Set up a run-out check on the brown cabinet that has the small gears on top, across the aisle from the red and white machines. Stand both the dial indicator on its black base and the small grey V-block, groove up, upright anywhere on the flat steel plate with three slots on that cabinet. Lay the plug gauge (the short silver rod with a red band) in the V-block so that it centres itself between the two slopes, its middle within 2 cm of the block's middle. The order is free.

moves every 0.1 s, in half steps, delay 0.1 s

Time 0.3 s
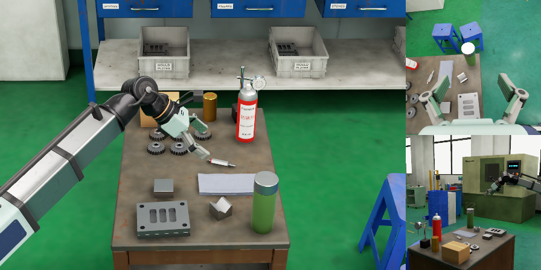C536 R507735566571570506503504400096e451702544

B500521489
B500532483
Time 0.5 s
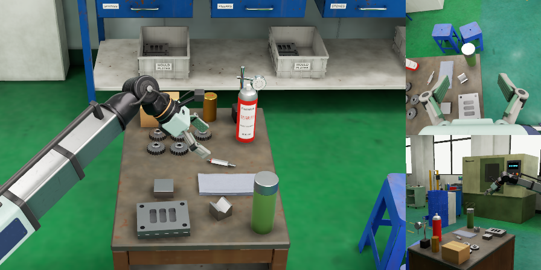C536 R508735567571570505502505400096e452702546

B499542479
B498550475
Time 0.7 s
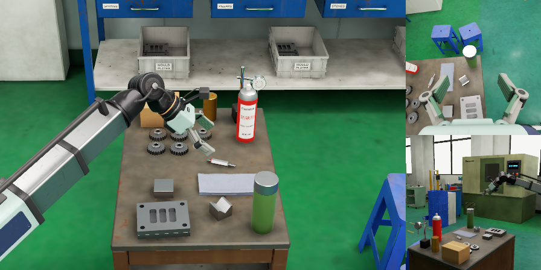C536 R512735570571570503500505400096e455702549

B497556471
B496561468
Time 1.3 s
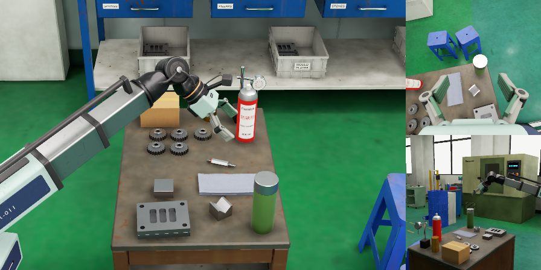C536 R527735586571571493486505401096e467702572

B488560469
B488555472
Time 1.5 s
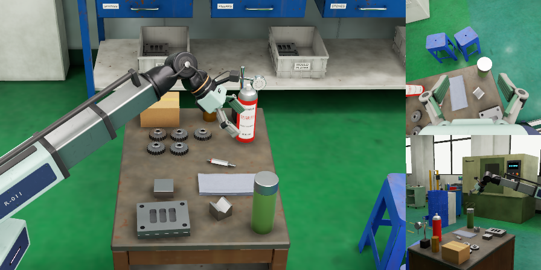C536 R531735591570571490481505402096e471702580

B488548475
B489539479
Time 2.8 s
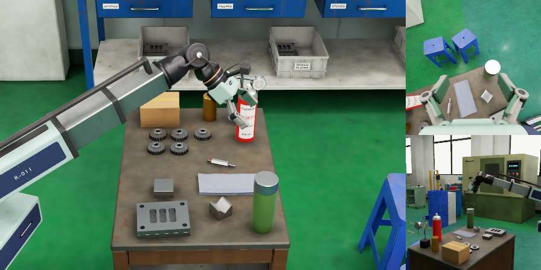C536 R538735598569570483472504404096e478702595

R464574500499524504500
R453602499500536507490
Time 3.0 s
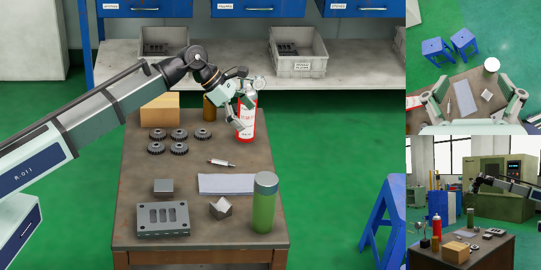C536 R536739598568571481468504405096e477704596

R448622503500544507500
R446632501500548507492
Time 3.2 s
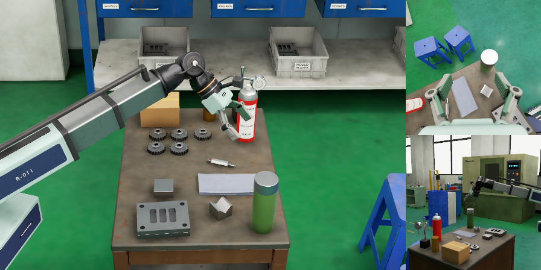C536 R533745598565572476461504408086e476710599

R444636500501548508500
R443636499502548507495
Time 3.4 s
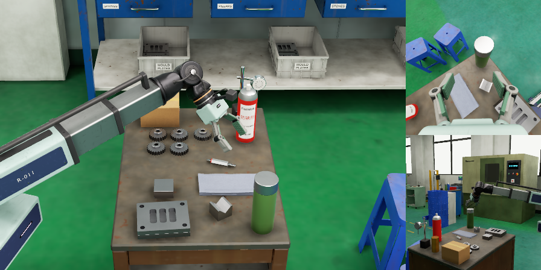C536 R528756599560573467449503414079e474719603

R443636499504548508500
R447634497504548508500
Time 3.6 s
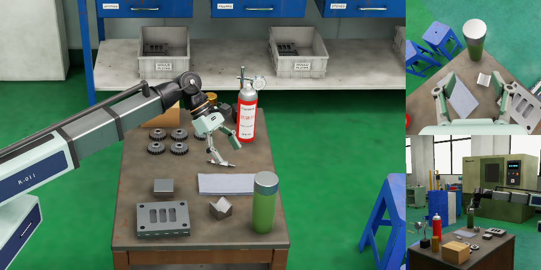C536 R522771598551575458435502424074e474728606

R459632491504544508500
R472626484502538507500
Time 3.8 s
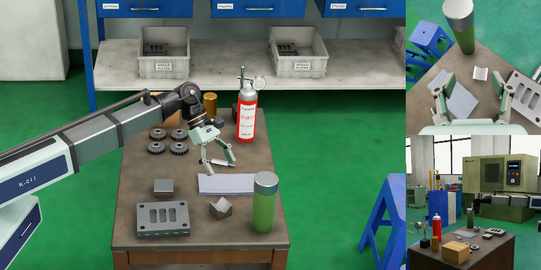C536 R518782598544576452425502434074e473737609

R487604480502526504500
R497574480502516504500
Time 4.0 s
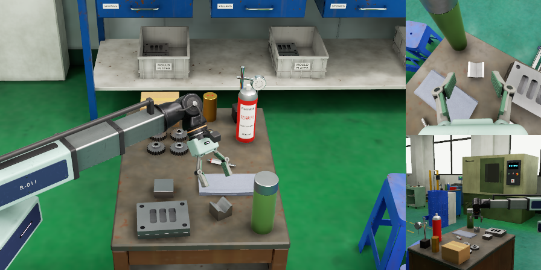C536 R516792597537577448418501443074e475746611

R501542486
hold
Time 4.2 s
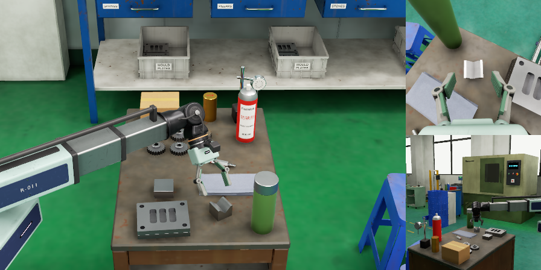C536 R516799595534578447416500446074e476752610

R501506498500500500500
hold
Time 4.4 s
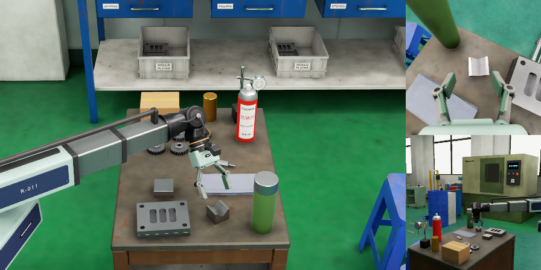C536 R516800594533578447415500447074e477754610

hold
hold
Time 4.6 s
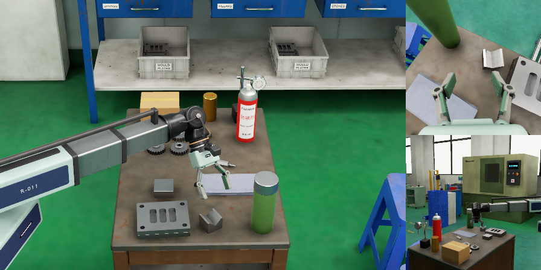C536 R516800594534578447415500447074e477754610

R495480494
R488466483
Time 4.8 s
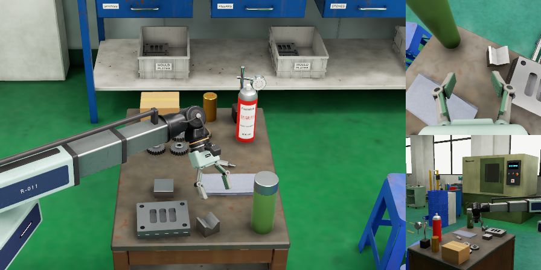C536 R516800594534578447415500447074e477754610

R468472456
R453494433
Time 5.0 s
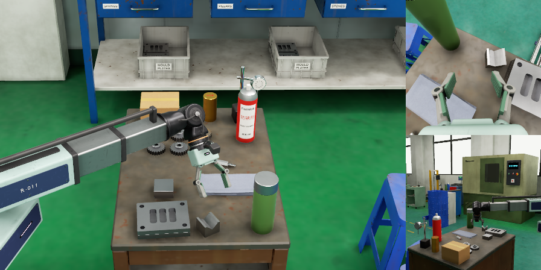C536 R515797593534578447416500446074e476752609

R455518430
R473528444
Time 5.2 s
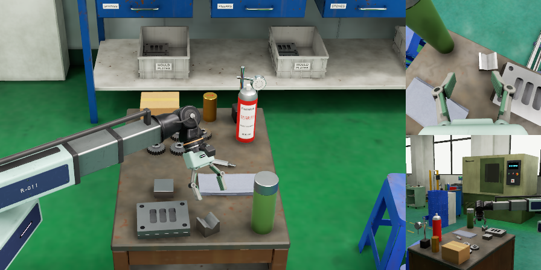C536 R511796587534578447416500446074e473751604

R490522467
hold
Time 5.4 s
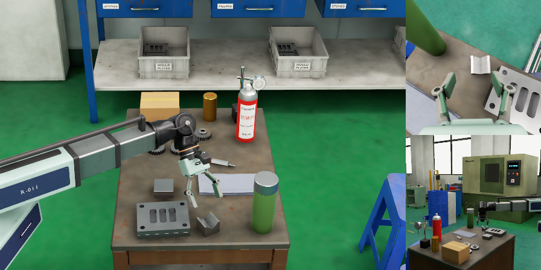C536 R509799582534578447416500446074e469753599

hold
hold
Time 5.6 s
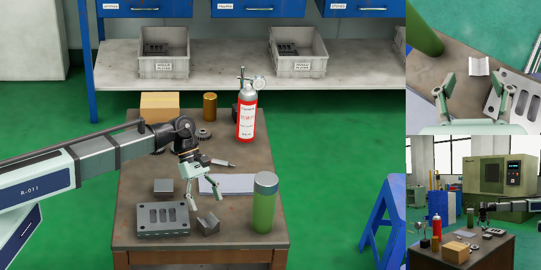C536 R508800581534578447416500446074e469754597

R501516488
R503530477500502500500
R503544467
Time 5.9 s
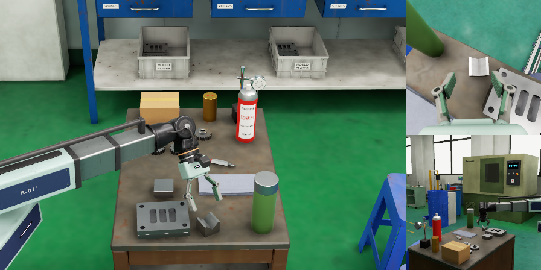C536 R508800581534578447416500447074e469754597

R505548464500502500500
R504546465500502500500
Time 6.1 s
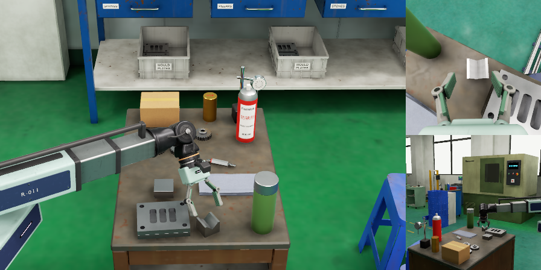C536 R509804578533578447415500447074e469757595

R505540471
R502524481
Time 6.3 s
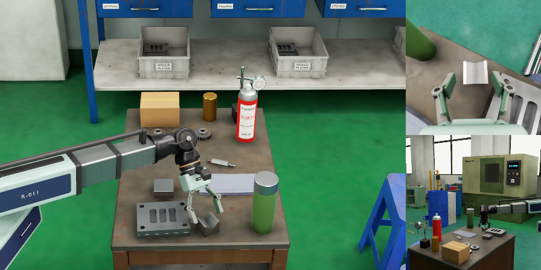C536 R509808575533578446415500448074e470761592

hold
hold
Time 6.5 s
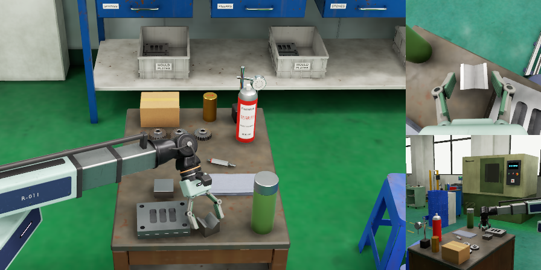C536 R510810573533578446415500448074e470763590

R498504499
hold
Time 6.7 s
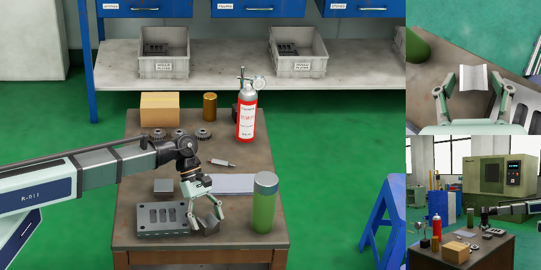C536 R510811573533578446415500448073e470763590

hold
R498502499500500500460
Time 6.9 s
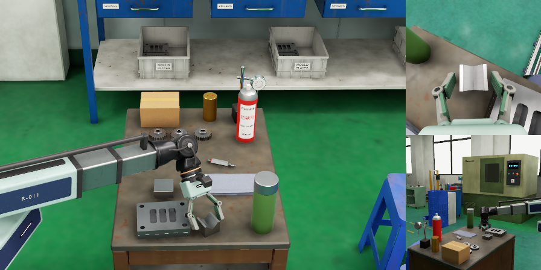C536 R510811573533578446415500448073e470763590

R498502499500500500460
R498502499500500500460
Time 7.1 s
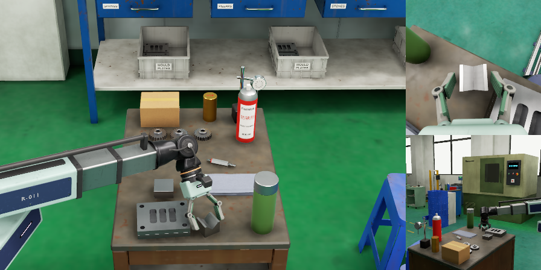C536 R510811573533578446415500448073e470763590

R500500500501500498460
R500500500501500498460
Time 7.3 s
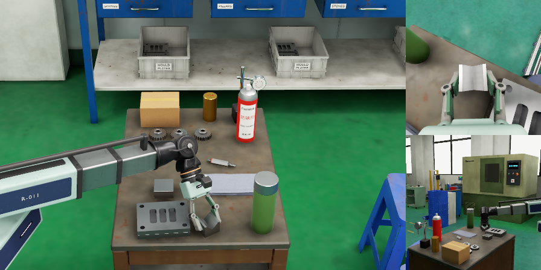C536 R509811573533578446415499448049e470764590

R502500501501500498490
R502490501500498500490
R500472503500498500490
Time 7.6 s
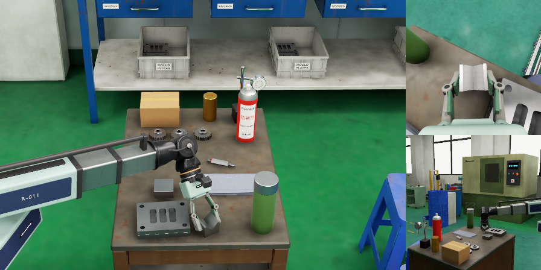C536 R509811573533578446415500448050e470764590

R496444512500492500500
R488416526500482500500
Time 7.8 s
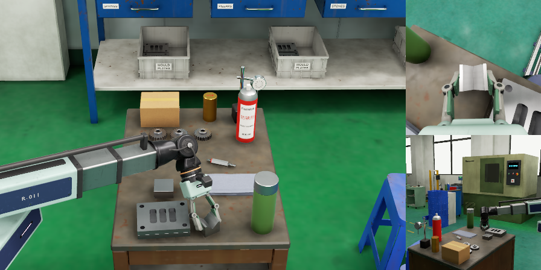C536 R510810573533578446415500447050e470763590

R470412542500472500500
R448430548498462499500
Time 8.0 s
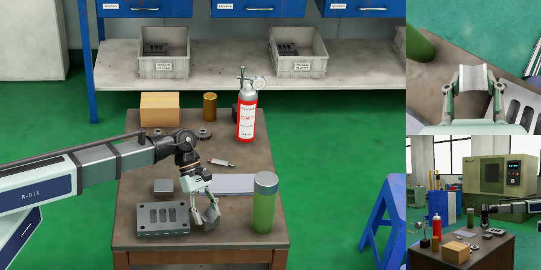C536 R509804575535578448417500444050e468757591

R420452545498456499500
R398466530498454499500
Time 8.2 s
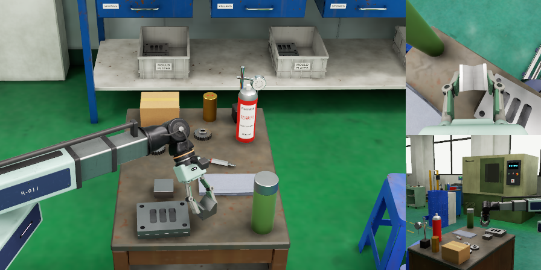C536 R506797579540578452423500436050e463752592

R387476522500454500500
R390488522500456500500
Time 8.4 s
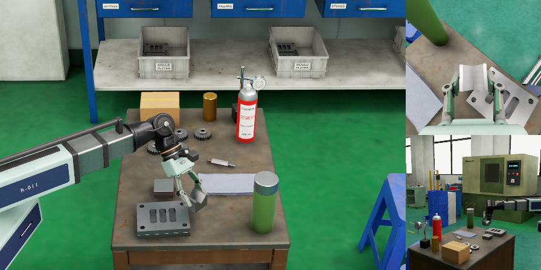C536 R498794582546578457432500426050e452749591

R411506520500464500500
R442522516500476500500
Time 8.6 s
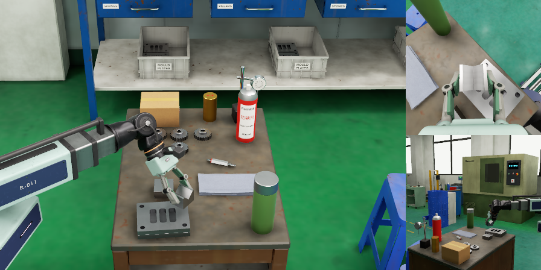C536 R488793583552578464443500418050e440748588

R471528508500486500500
R489520504
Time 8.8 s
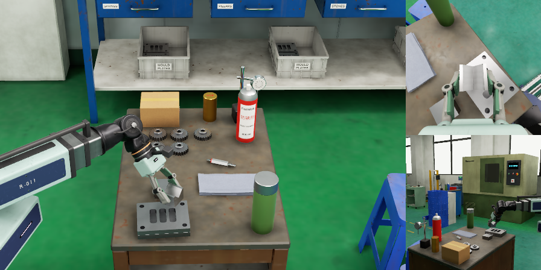C536 R482794585555577468450500413050e432749586

hold
hold
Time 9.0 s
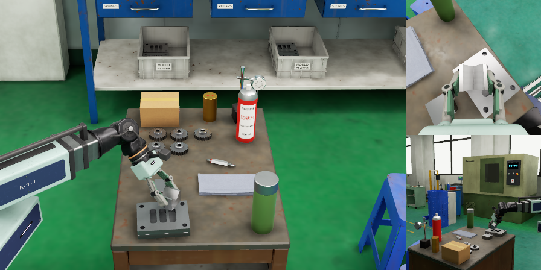C536 R481797585555577470452500412050e431751586

hold
hold
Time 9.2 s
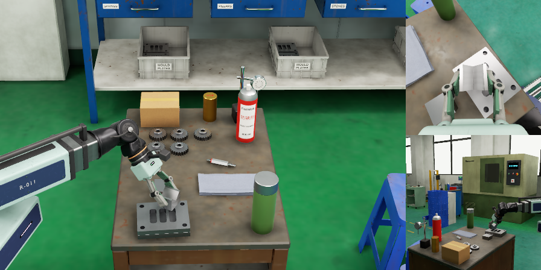C536 R481797585555578470453500412050e431752586

R499508502
R499520502
R498528503
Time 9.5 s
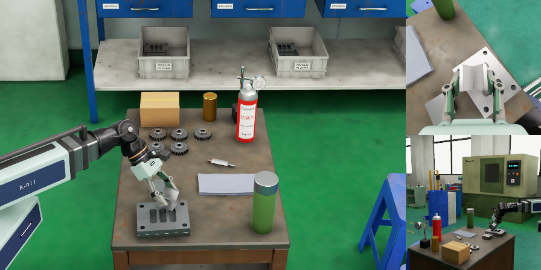C536 R481798585555578470453500412050e431752586

R499530502500500500518
hold
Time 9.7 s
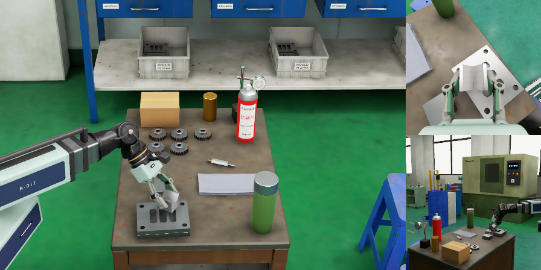C536 R481800586555578470452500412050e431754586

R500510500
R500504500
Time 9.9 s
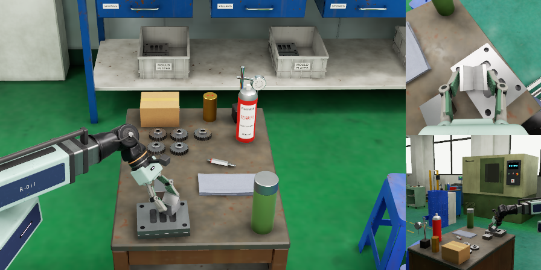C536 R481802586556577470453500412066e431756586

hold
hold
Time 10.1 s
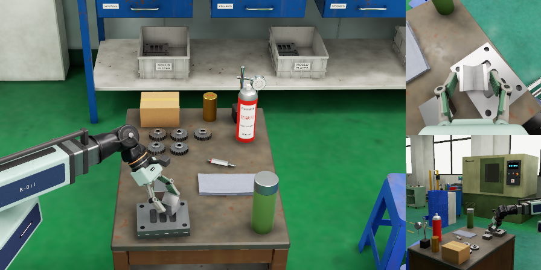C536 R481803586556578470453500412068e431756586

R500482500
R500460503
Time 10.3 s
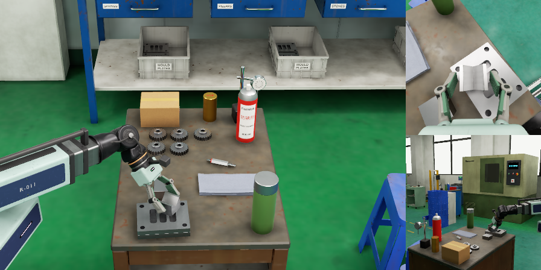C536 R481803586555578470453500412068e431756586

R502428507500498500500
R506406515500498500493
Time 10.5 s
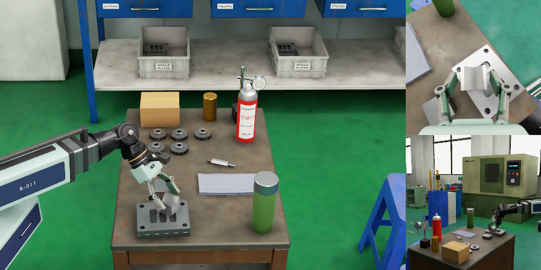C536 R481799586555578470453500412068e431754586

R516400538500496500500
R527412564500494500488
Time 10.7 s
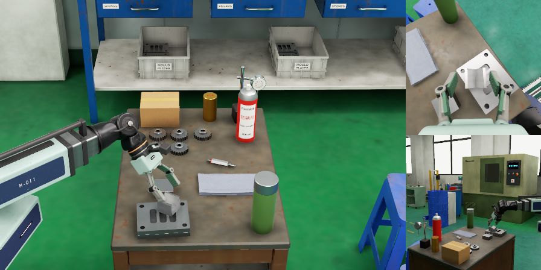C536 R481791587556578470453500412062e431748587

R537456589500494500500
R546500604500494500494
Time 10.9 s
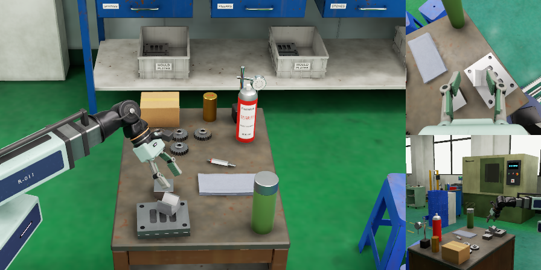C536 R483783593556578472455500411055e433741590

R550538609498494499500
R550556609500492497495
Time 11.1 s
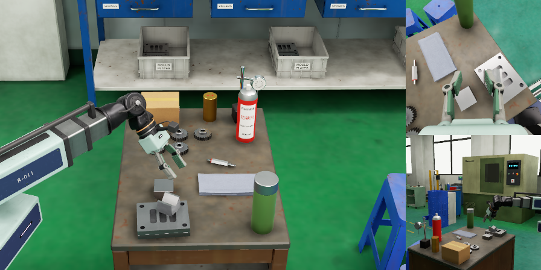C536 R486783599556578472456500410049e437740598

R548562608501492498500
R552560610501492498496
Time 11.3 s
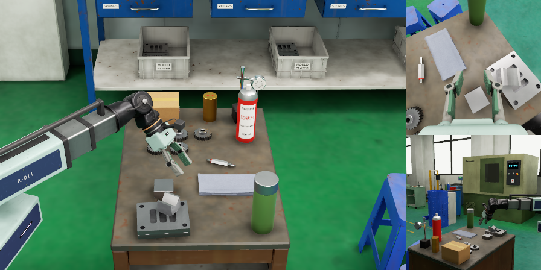C536 R492789611558577473458500409044e441744606

R555548613500492500500
R558534615500492500500
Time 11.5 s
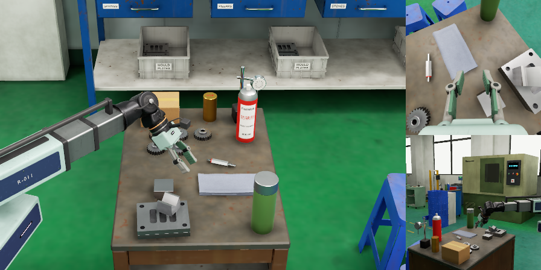C536 R496794620558577475460500408040e445748614

R554520620500490500500
R550512622502490501500
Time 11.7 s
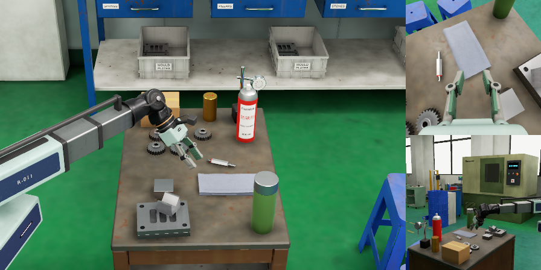C536 R501797630559577476462500407040e449751623

R544516617502488501500
R539526603502488501500
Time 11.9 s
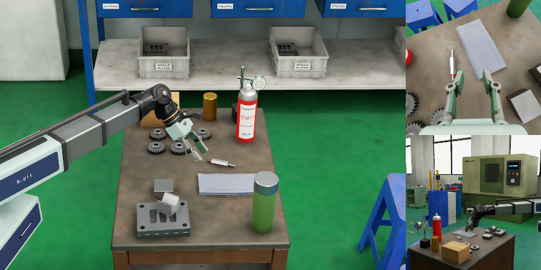C536 R505798640559577477465500406040e454752632

R531534572
R524536538502494501500
